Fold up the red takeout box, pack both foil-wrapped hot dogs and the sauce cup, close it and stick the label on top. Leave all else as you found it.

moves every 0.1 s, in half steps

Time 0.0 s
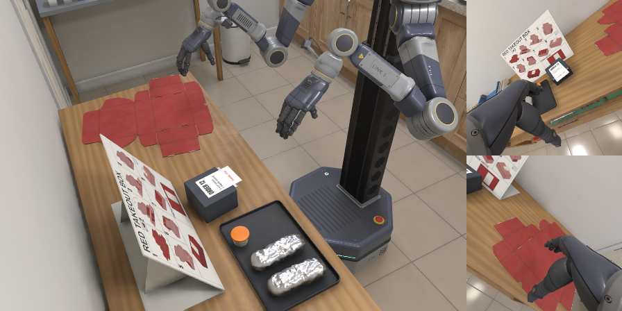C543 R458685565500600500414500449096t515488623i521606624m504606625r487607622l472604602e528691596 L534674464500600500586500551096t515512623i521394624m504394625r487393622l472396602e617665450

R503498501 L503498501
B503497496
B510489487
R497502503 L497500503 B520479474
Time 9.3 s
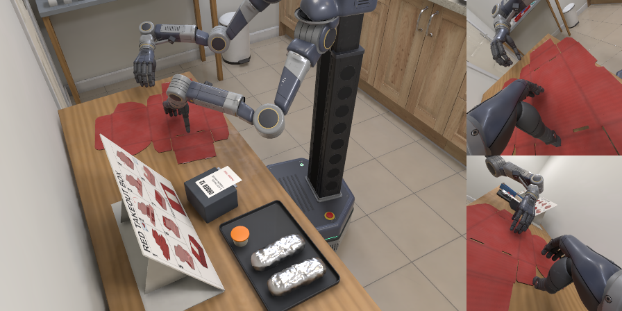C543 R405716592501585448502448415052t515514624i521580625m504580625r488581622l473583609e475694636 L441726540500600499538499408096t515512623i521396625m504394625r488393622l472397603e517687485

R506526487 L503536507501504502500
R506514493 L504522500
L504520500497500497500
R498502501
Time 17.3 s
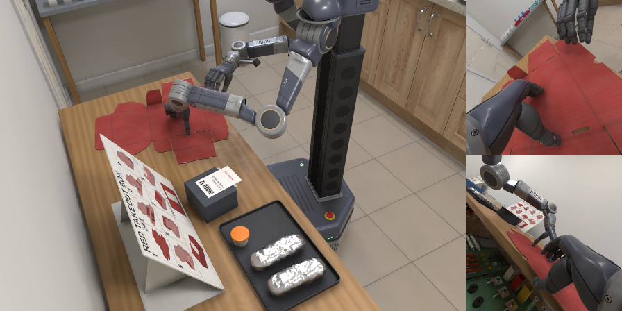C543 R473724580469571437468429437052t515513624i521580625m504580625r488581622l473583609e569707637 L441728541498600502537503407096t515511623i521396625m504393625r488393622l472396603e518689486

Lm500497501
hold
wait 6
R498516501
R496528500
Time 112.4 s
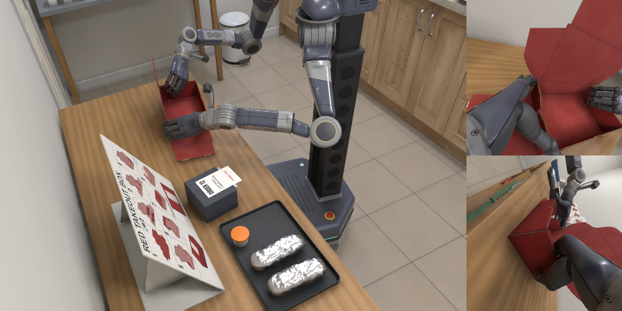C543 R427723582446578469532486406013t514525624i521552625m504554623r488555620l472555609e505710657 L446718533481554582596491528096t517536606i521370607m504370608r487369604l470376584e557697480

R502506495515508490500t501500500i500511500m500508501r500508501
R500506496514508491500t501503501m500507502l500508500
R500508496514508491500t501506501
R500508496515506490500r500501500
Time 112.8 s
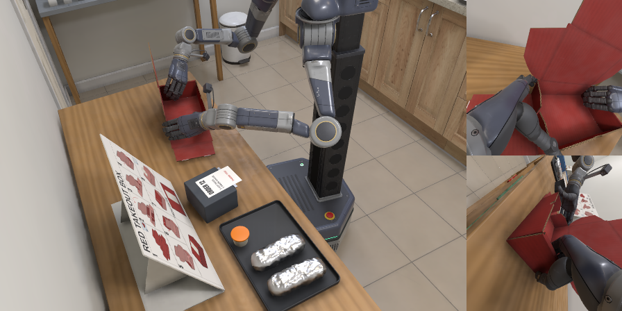C543 R427725582451585482525494403022t515526624i521563625m504562625r488563621l472565609e500707658 L446718533481554582596491528096t517536606i521370607m504370608r487369604l470376584e557697480

R500506496515506488500t500506500
R500506496515506488500t501504499i500498500m500497500r500497500l500497500
R501506497511504489500t501503499i500496500m500496500r500495500l500496500 Li500501500
R501504497503500492500m500495500 Lt480494502
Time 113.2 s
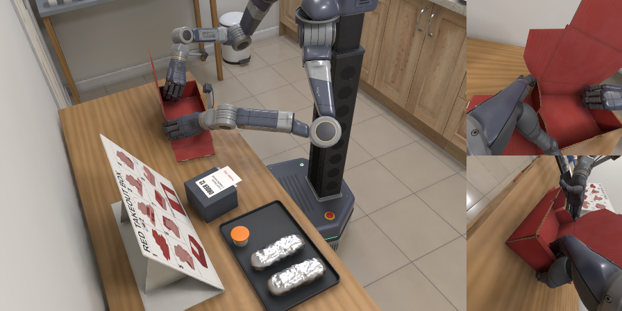C543 R427727582458590493521502402019t514527625i521562625m504560625r488561622l472563609e494704658 L446718533481554582595490528096t517536606i521370607m504370608r487369604l470376584e557697480

R501500502495496493500i500496500m500495500r500495500l500496500 Li500501500
R502500506487494494500t501502500i500495500m500495500r500495500l500496500
R500500506481492496500i500496500m500495500r500495500l500496500
R500498506477490496500i500495500m500495500r500495500l500496500
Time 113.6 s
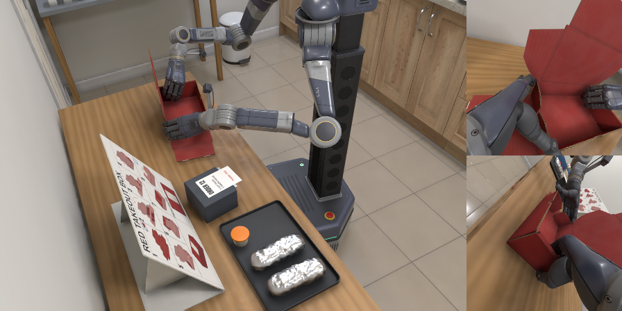C543 R428727582462591484526493404013t514528625i521557625m504554625r488555622l472559609e495705658 L446718533481554582596491528096t517537606i521370606m504370608r487369604l470376584e557697480

R500496506476488494500i500495500m500496500r500496500l500496500
R500496504477490496500i500495500l500496500 Li500501501
R499496503484494497500t502516496i500494497m500497498r500496500l501494500
Rt504532488i499488493m501493496r501496498 Lt479493502
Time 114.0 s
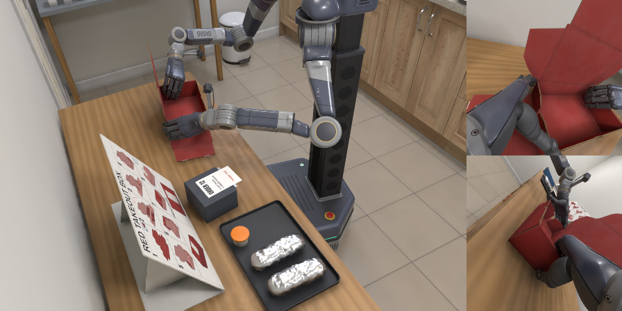C543 R428726583467588467532477408008t515529625i521551625m504551625r487552622l472554609e497706658 L446718532481554582596491528096t517537606i521370607m504370608r487369604l470376584e557697480

Rt506544478i499482490m501490494r501493497l501498499 Li499501501
Ri499483491r501493496l502496499
Ri499482491m501489494
Rl501496499
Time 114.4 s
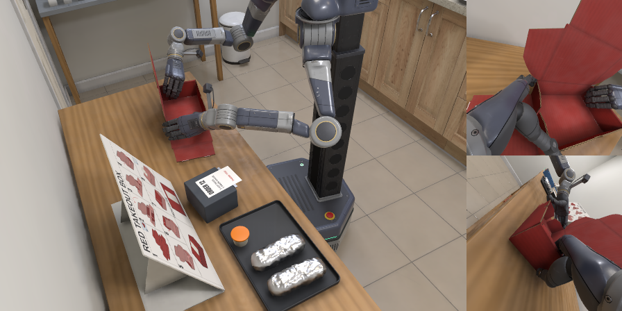C543 R428726583467588467532478408004t515532624i521550624m505551625r487552622l472554610e497706658 L446718532481554582596491528096t517537606i521370607m504370608r487369604l470376584e557697480

R502500499500502500500t505541479l501495498 Li500501501
R505500502502508512500
R508500505505514526500
R508500503508516533500e559528493 Lt479493502
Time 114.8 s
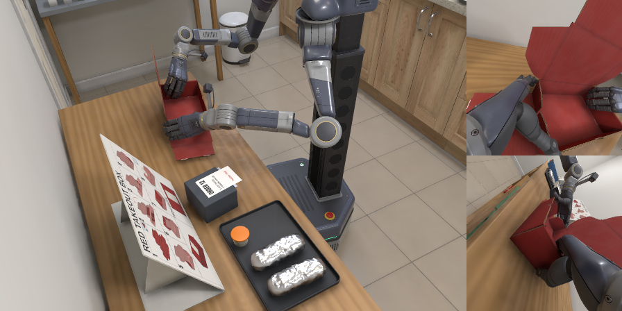C543 R429726584454585472529485406003t516532624i522550624m506551625r487552622l471554609e502708657 L447718533481554582596491528096t517537606i521371608m504370608r487369604l470376584e557697480

R503504501509514535500 Li500499500
R500508500506514534500r502492496l503496499 Li500499499
R497512499505514535500
R498516501500510534500
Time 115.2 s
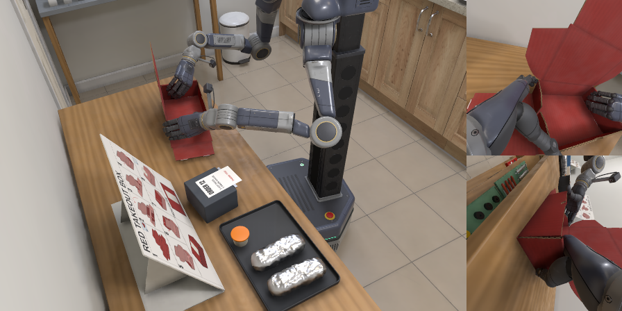C543 R429726583432571481523496403003t516532624i522549624m506551625r488551622l473552609e516714652 L447718532481554582596491528096t517537606i521370607m504370608r487369604l470376584e557698480

R497518503496504534500i498484492
R497516503498502522500
R493522503t504542478i498483491r500495497l500498499
hold
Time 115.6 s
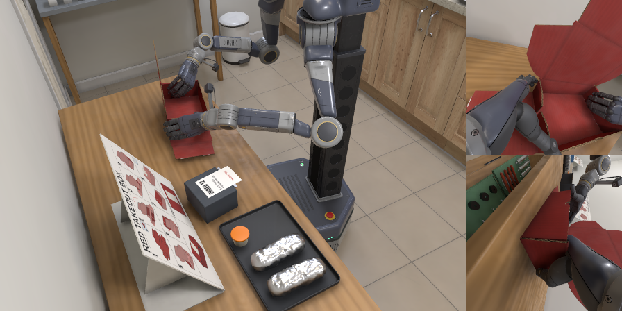C543 R429725584426565482521497402003t516532624i520550624m506551625r488552622l472552609e523716647 L447718533481554582596491528096t517537606i521370607m504370608r487369604l470376584e558698480

hold
R496518506498500511500t503535484i499486493m499490495r501495498
R499510509497502510500t501514496i500494498m499496498r501498499l500499500
R497484508499502496500t500499500i499500500m500500499r500501500l500501500
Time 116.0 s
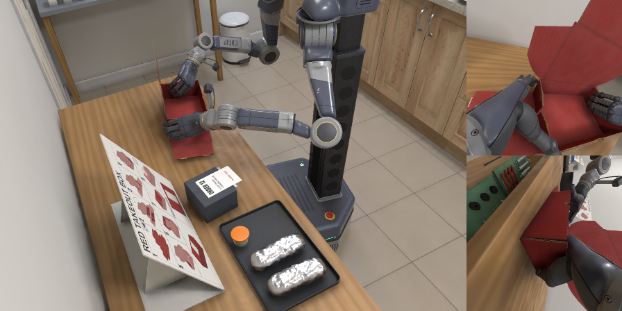C543 R429725584428567483520497402004t517531624i521550624m505551626r488552622l472552609e524717647 L447718532481554582595491528096t517537606i521370607m504370608r487369604l470376584e557698480

R497454508503500484500t499498500i499502500m501502500r500502500l499502500
R496438506502500478500t500497499i500503499m501503499r500503500l500503500
R498444505500500472500t500497499i500504499m501504499r500504500l499502500 Lt480493502
R500448504501500470500t500492500i500514501m500515500r500513499l499515500
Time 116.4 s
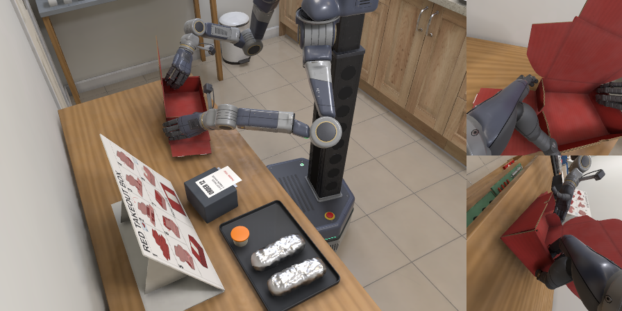C543 R429714585442580484520495402012t516528624i521555624m506556625r487557622l472556610e507711657 L447718532482554582596491528096t516537606i521370607m504370608r487369604l470376584e557697480

R503452501503498469500t499485500i500523501m499520500r500522500l499524499
R504454500503496469500i500522501m498521500r500518500l500522500
R506456498503498469500t499502500i500504500m498503500r500503500l501504499
R511470483504502471500t500499500i500504500m499505500r500504499l501503500
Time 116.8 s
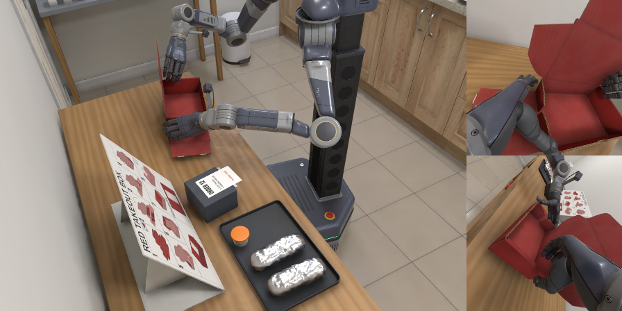C543 R431704585462592486520494402040t515518624i521574625m504574625r487573622l472576609e490701660 L447718533481554582596491528096t516537606i521370607m504370608r487369604l470376584e557697480

R515488466507506474500t500491500i500510500m500510500r500512500l500510500e452468491
R517496459507508474500t500482500i500519500m500519500r500516501l500516499
R517496461507508474500r500515500
R516496462507506474500i500508500l500506498
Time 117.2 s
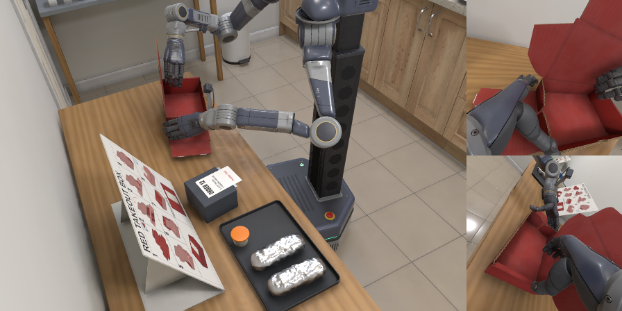C543 R436704577481598493513496401073t515503624i521591625m504591625r487590622l473591609e480694657 L447718533481554582596491528096t516537606i521370607m504370608r487369604l470376584e557697480

R516498462507506474500t500497500
R516498462507508474500l500503499
R514498465508508476500
R509498478505504485500
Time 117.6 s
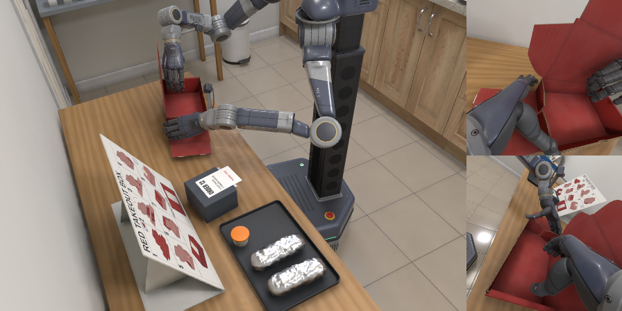C543 R440703570500600500508500400076t515501624i521592625m504592625r487592622l473594607e474690650 L447718532481554582596491528096t516537606i521370607m504370608r487369604l470376584e557697480

Lt480492503
hold
hold
hold
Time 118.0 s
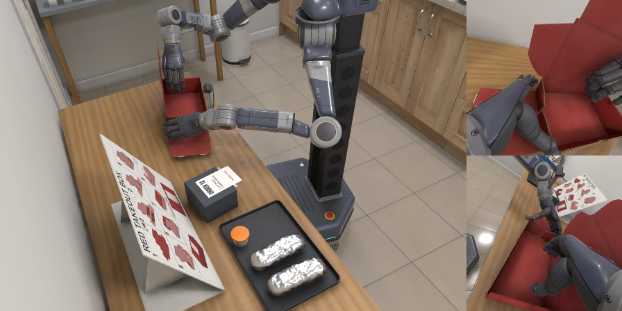C543 R440703569500600500508500400076t515501624i521592625m504592625r487592622l473594607e473689649 L447718533481554582596491528096t516537606i521370607m504370608r487369604l470376584e557697480

hold
R500502500
hold
R501502502
hold
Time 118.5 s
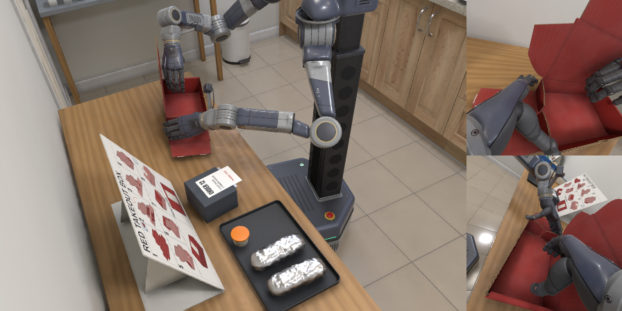C543 R440703570500600500508500400076t515501624i521592625m504592625r487592622l473594607e473690649 L447718532481554582596491528096t516537606i521370607m504370608r487369604l470376584e557697480

hold
R503542490500502500500
R504584483500504500500
R499598485500504500500e533536498
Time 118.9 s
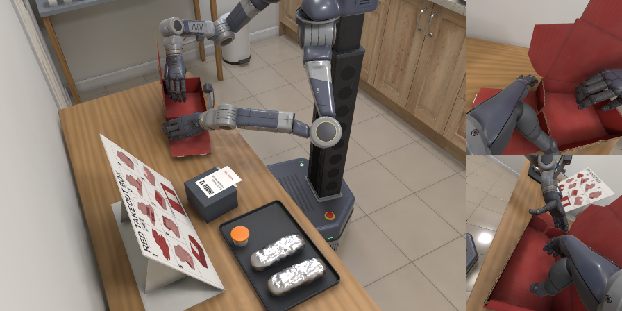C543 R440715568501600500506500400076t515501624i521592625m504592625r487592622l473594607e477694649 L447718533481554582596491528096t516537606i521370607m504370608r487369604l470376584e557697480

R494592489e530528499
R491576493e522522496
R492556497e516514496 L503512492
R496530500 L512482463t501500500
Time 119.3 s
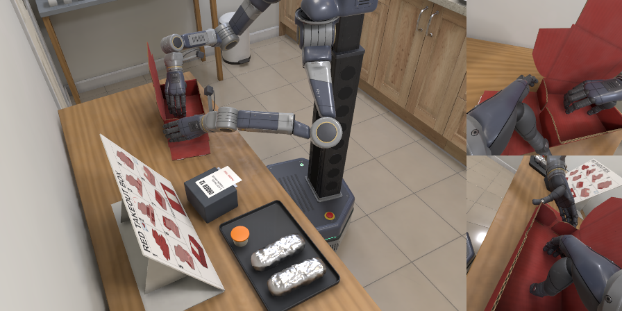C543 R438728566500600499506499400077t516500624i521592625m505591624r487592622l473594607e481698648 L447719531481555582596493527096t497530609i521370607m504370608r487369604l470376584e558698481

Rm499502501 L523456431t514505498
R500522504502502499500 L530444420t516506498e536474476
L531444430t511504498e534472476
Rt499502501 L519464461
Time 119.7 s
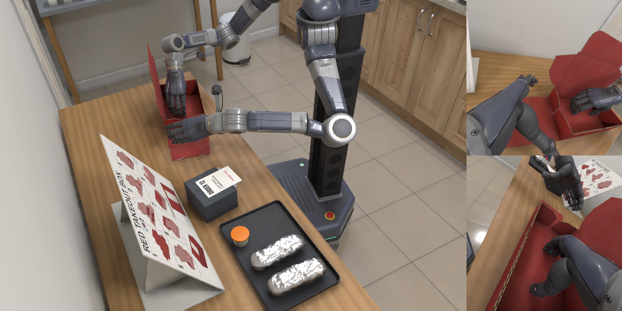C543 R438728566500600499505499400077t516500624i521592625m505591624r487592622l473594607e481698648 L454708515479554581596495528096t514535607i521370607m504370608r487369604l470376584e566693477

R500522504502500499500i501500501m498503502 L507488489
Rt499503501
Rm498504502
Rt498503500
Rm497504501
Rt499504501i500501500m499501501 L497500499
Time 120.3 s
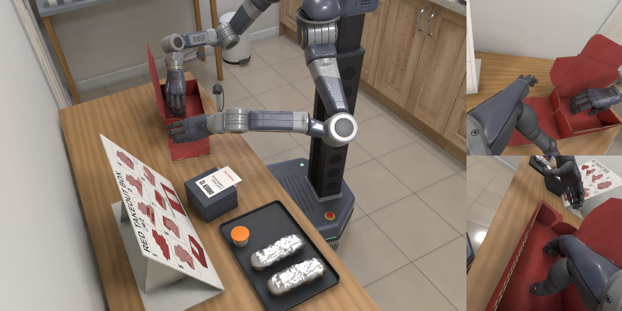C543 R438728566499600499505499400076t516500624i521592626m505591625r487592622l473594607e481698648 L454707515480554581596495527096t515536606i521370607m504370608r487369604l470376584e566692477

Rt500509501i500498500m499499500 L496500500
Rt500511501i500496500m499498500
Rt500513500i500495500
Rt500516500i500493500m499497500
